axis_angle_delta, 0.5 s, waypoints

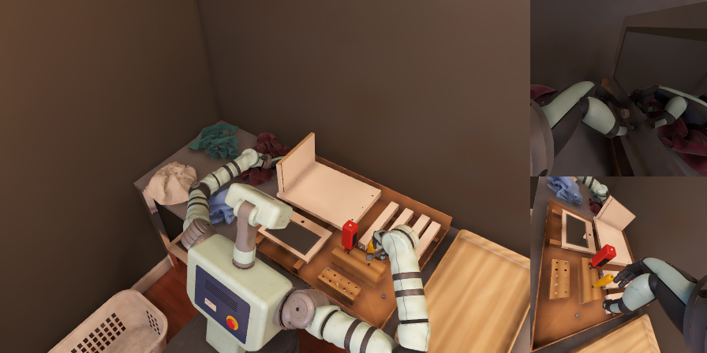R 397 -297 301, 0 0 -100, 71 71 0, 34, tips 12 16 105, 18 63 105, 3 63 105. L 699 276 96, 2 -88 -48, -100 -2 -1, 20, tips 13 -18 104, 13 -64 105, 6 -37 62. Base. Camera -337 -603 1373, 50 52 -69, 65 -75 -9

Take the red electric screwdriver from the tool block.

right position: 0.0 0.0 0.0; thumb: 0.0 0.0 0.0; index: 0.0 0.0 0.0; middle: -0.1 0.0 0.0
left position: 0.0 1.3 0.0; gripper: 1.5; thumb: 0.0 0.0 0.0; index: 0.0 0.2 0.0; middle: 0.0 0.0 0.1
